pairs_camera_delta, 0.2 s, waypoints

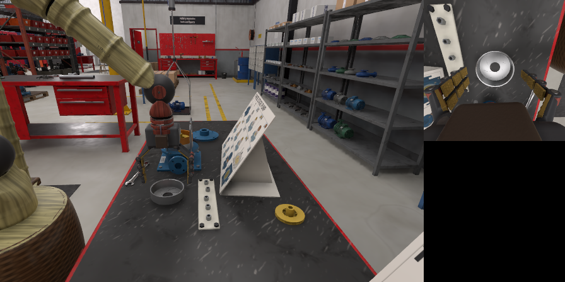R -138 122 725, 1 93 36, -100 3 -6, 127. Camera 435, 1 -93 -36

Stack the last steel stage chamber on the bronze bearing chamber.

position x=-1 y=+5 z=+3
